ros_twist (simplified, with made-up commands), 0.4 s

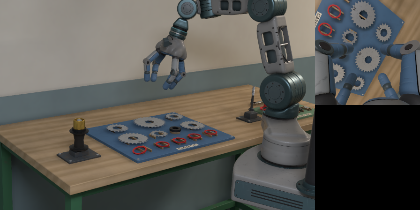R 541 -117 177, 21 25 -94, 79 -61 2, 80, tips 0 -51 156, 48 0 156, 0 48 156, -48 0 156. Base. Camera -258 1447 605, 44 -85 -28, -88 -47 5

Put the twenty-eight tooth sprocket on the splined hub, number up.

twist: {linear: {x: 0.094, y: -0.065, z: -0.173}, angular: {x: -0.35, y: 0.27, z: 0.12}}
gripper: {position: 0.099}
thumb: {thumb_x: 0.000, thumb_y: -0.012, thumb_z: -0.001}
index: {index_x: 0.016, index_y: 0.000, index_z: -0.001}
middle: {middle_x: 0.000, middle_y: 0.016, middle_z: -0.001}
ring: {ring_x: -0.016, ring_y: 0.000, ring_z: -0.001}
cmd_vel: {linear: {x: 0.000, y: 0.000}, angular: {z: 0.000}}
